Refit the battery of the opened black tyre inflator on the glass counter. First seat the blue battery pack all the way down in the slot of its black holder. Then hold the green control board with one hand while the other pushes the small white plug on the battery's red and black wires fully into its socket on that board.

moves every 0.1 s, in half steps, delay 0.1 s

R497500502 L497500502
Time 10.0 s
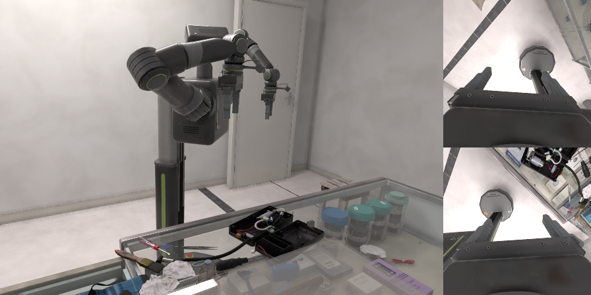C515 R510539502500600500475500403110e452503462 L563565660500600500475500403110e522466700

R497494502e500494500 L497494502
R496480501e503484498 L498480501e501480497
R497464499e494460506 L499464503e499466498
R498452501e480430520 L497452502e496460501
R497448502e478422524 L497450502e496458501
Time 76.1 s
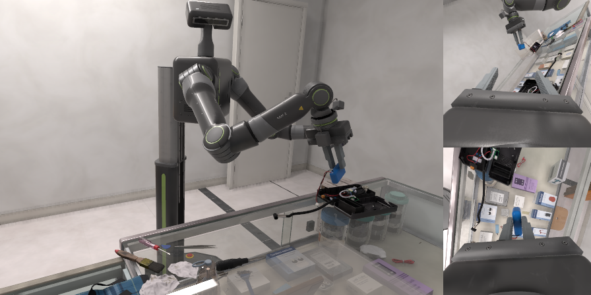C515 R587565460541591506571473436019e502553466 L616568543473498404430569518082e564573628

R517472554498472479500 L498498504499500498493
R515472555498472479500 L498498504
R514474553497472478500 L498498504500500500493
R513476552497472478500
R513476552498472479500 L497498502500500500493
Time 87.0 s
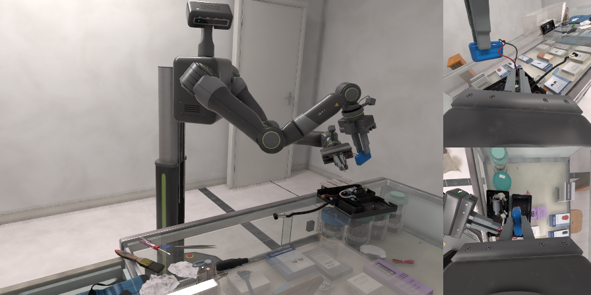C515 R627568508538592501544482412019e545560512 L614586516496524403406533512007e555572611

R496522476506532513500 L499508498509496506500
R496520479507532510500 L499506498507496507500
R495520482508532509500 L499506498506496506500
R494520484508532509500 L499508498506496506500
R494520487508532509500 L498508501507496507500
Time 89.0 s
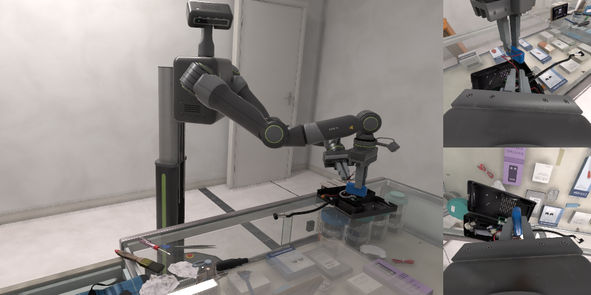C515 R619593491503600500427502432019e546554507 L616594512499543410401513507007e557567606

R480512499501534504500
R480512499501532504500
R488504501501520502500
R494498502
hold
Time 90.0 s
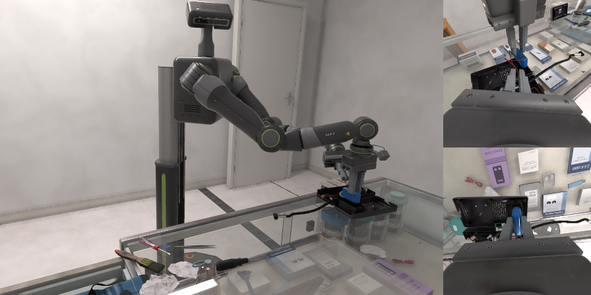C515 R615598490500600500410500455019e544557506 L616594512499543410401513507007e557567607

R497524502
R497522502
R498518501
R499512498
R501510497
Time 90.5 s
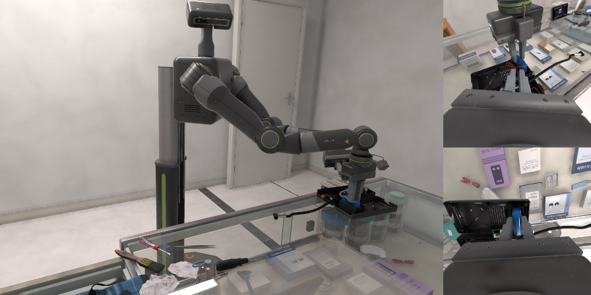C515 R615605489500600500410500455019e544558507 L616594512499543410401513507007e557567607

R501508497
R497506499
R497502502
hold
hold
hold
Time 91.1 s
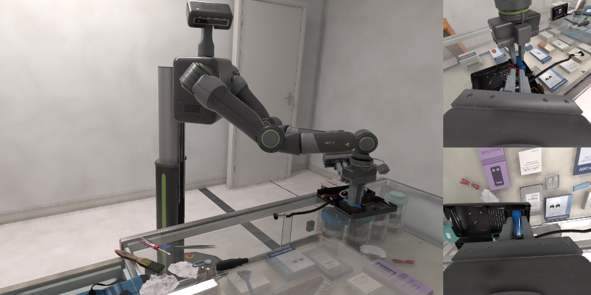C515 R616608488500600500411500455019e544558507 L616594512499543410401513507007e557567607

R497498502500500500510
hold
hold
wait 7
R494498502
hold
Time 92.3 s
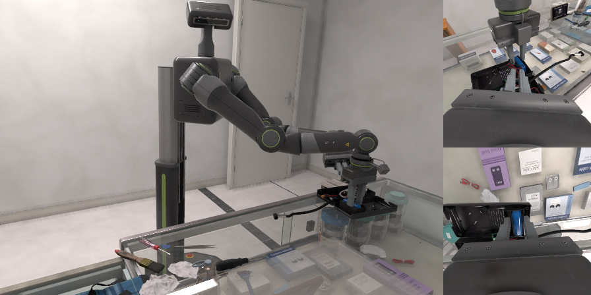C515 R616608488500600500411500455029e544558507 L616594512499543410401513507007e557567606

hold
hold
R498480504500498500500
R498460504502494499500
R501454504502486496500
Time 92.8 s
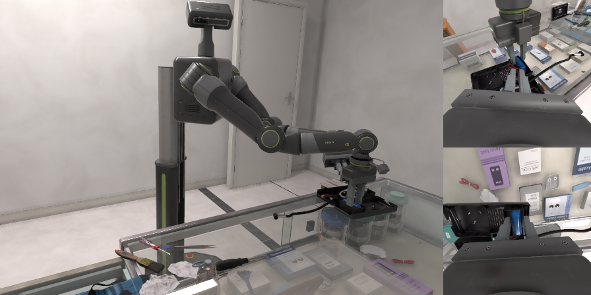C515 R615606488500600500411500455029e544558507 L616594512499543410401513507007e557567606

R502458506504476495500
R502460506504470495500 L494498506
R504460507506466494500 L493498507
R504462509507464496500 L490498507502500499500
R505464511506464494500 L490498507
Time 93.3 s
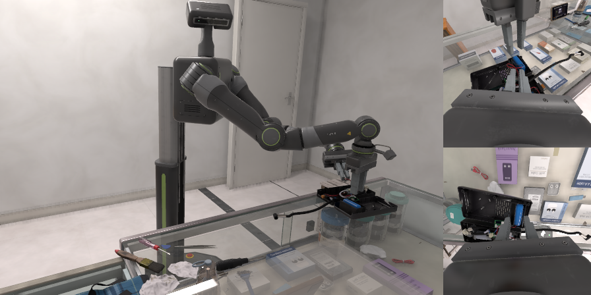C515 R617595489504600505424506436029e544555504 L615594513500543410401513507007e557567607

R505468511506466494500 L487500509503500501500
R504472514506466494500 L485500510
R507474517506464494500 L485500510502500499500
R508476519506464494500 L488502511503500501500
R509478521507464496500 L491500508
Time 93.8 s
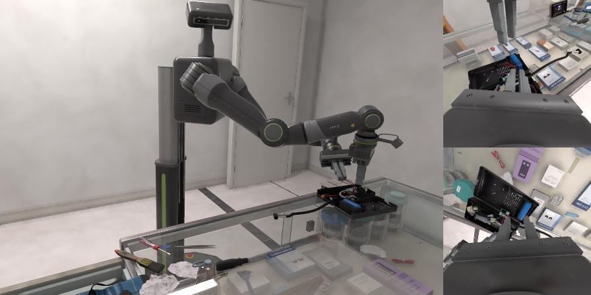C515 R619587492507599513454514412029e547550503 L612595514500546411401513507007e553571607

R508480523507466496500
R508480523506466494500
R508482523507464493500
R508480523507464493500
R507480522506466494500
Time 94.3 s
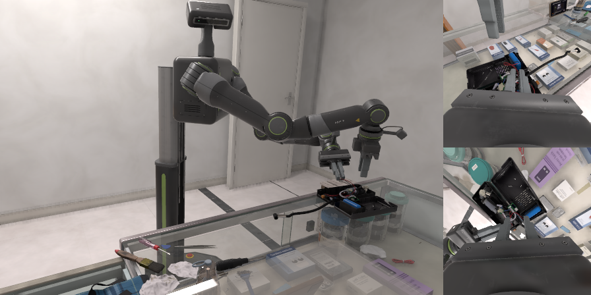C515 R622582497506598521484521404029e549546504 L612595515500546411401513507007e552571607

R507478522506466494500
R506480523506464494500
R506480523506464494500
R507480522506466494500
R507480522506466494500
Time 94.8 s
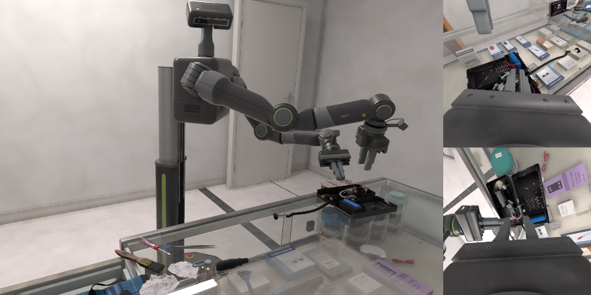C515 R625577502503596528519527405029e553539506 L612595515500546411401513507007e552571607

R504482521506468494500
R498488516502480496500
hold
hold
hold
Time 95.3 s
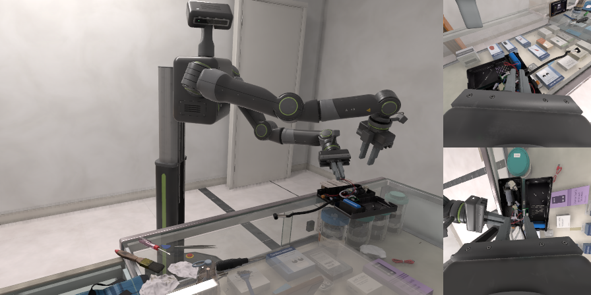C515 R628574506500595532540529413029e556531508 L612595515500546411401513507007e552571607

hold
R493496504500500500500
R492496506
hold
R492498506
hold
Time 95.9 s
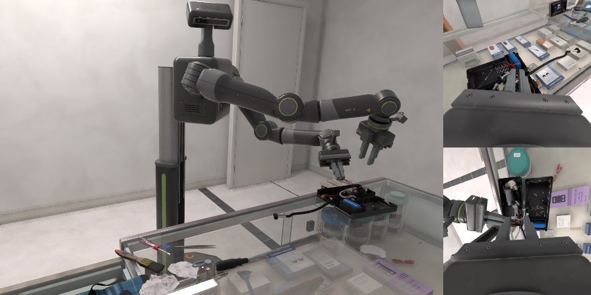C515 R627574506500595532540529413029e556531508 L612595515500546411401513507007e552571607

hold
hold
R493500504
R493506504e505496504 L497496502e509502499
R493514504e505504504 Le508510497
R493520504e505510504 Le508514497
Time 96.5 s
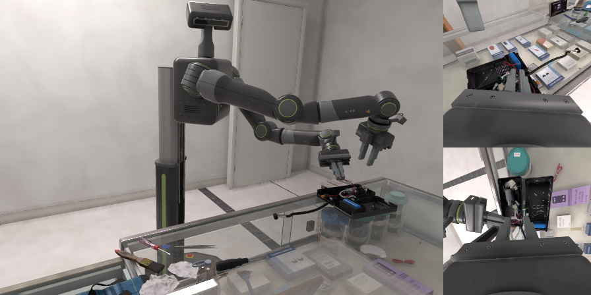C515 R627576506500595532540529413029e556533508 L612595515500546411401513507007e552572607

R493522504e505512504 Le508518497
R493528504e505518504 Le508522497
R493532504e505522504 Le511524498
R493534504e504524502 Le511526498
R493536504e505526504 Le512526497
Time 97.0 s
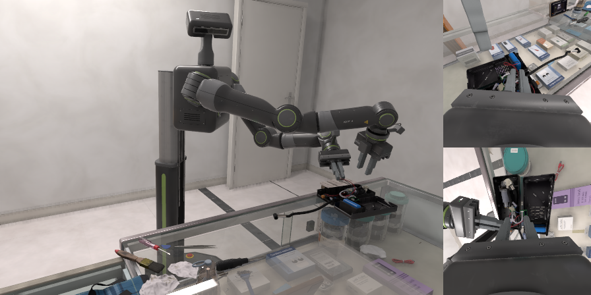C515 R627584506500595532540529413029e556541508 L612595515500546411401513507007e553579606

R493538504e505526504 Le512526497
R493538504e505526504 Le512526497
R493536504e504526502 Le512526497
R495534503e504526502 Le515524497
R495530503e504522502 Le515522497
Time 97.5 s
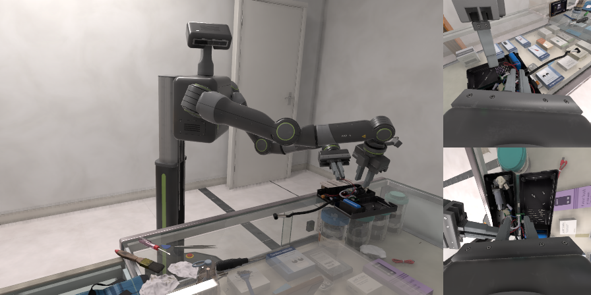C515 R627596506500595532540529413029e556552508 L612595515500546411401513507007e554588605

R493526504e504518502 L498498504e513518498
R493522504e504512502 L498498504e512512499
R493516504e504506502 Le510508501
R493510504e504502502
R493504504
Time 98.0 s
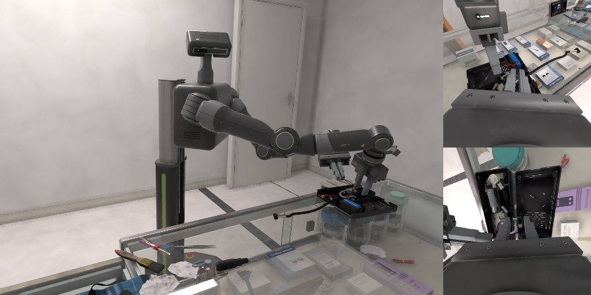C515 R627602506500595532540529413029e556559508 L612595515500546411401513507007e556594604

hold
hold
hold
R493508507
R492516510
R493520512498498501500
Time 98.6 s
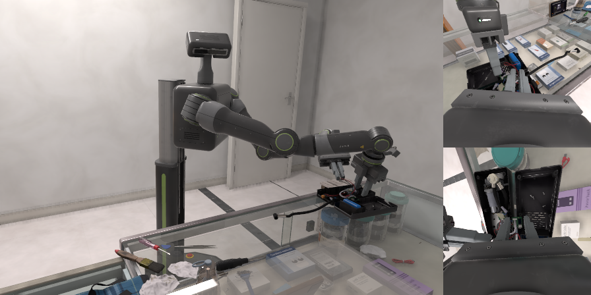C515 R627604506500595532540529413029e556561508 L612595515500546411401513507007e556594604

R493516512
R492514510
R493512507
R494508506501500502500
R494506506
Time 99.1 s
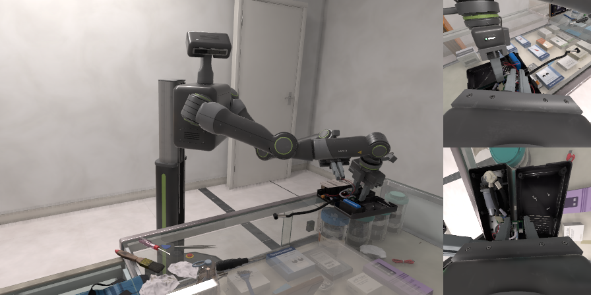C515 R627609508499595531541529413029e556564509 L612595515500546411401513507007e556594604

R494506509
R494508509
hold
hold
hold
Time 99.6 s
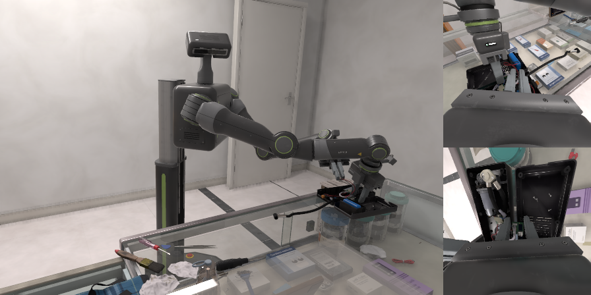C515 R627611508498595532540530413029e556563510 L612595515500546411401513507007e556594604

R496500505
hold
R499500506
R500500507
hold
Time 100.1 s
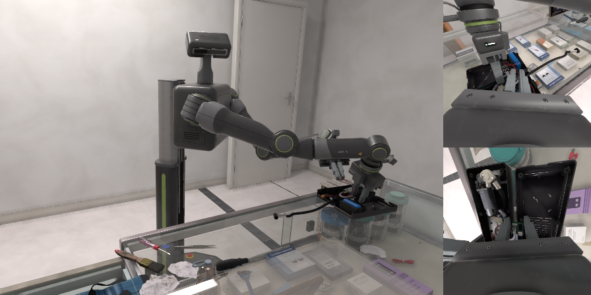C515 R627611508498595532540530414029e557562510 L612595515500546411401513507007e556594604

hold
hold
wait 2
R495496503
R496490501
R494486499
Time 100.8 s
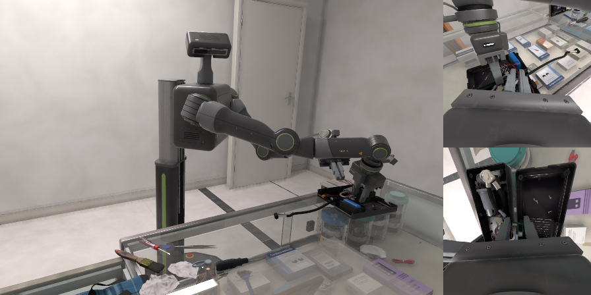C515 R628610509498595532540530414029e557561511 L612595515500546411401513507007e556594604

R493486500
hold
hold
hold
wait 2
R493496507489502498500
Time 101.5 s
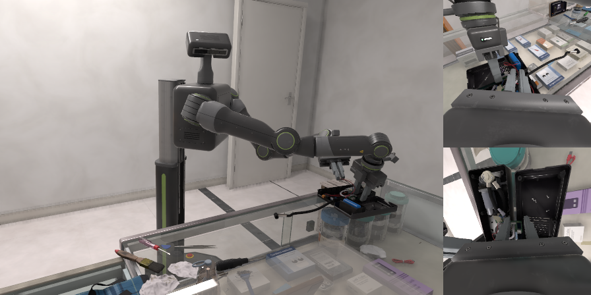C515 R628609508498595532540530413029e557560510 L612595515500546411401513507007e556594604

R493496507481502496500
R496500508479502497500
R497500507482502498500
R497502507490500499500
R496504505496500501500
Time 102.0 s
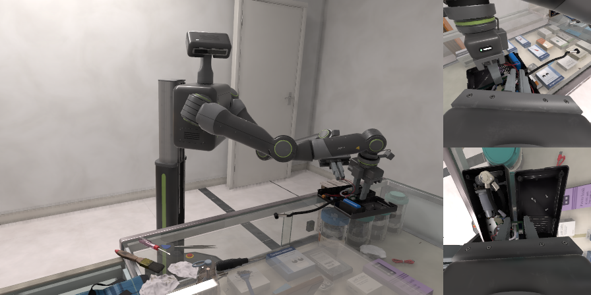C515 R628609509501598517539516409029e556568513 L612595515500546411401513507007e556594604

R496506505
R496508505
hold
hold
hold
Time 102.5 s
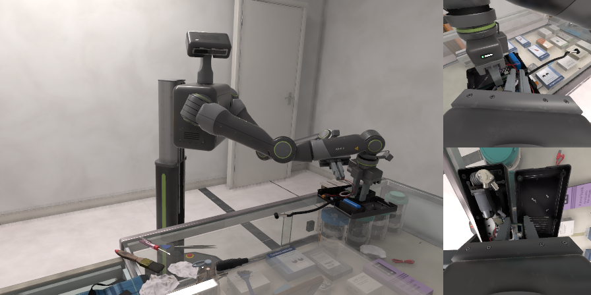C515 R628610509501599516539514409029e556568514 L612595515500546411401513507007e556594604

hold
hold
R497494502
R497490502
R497486502
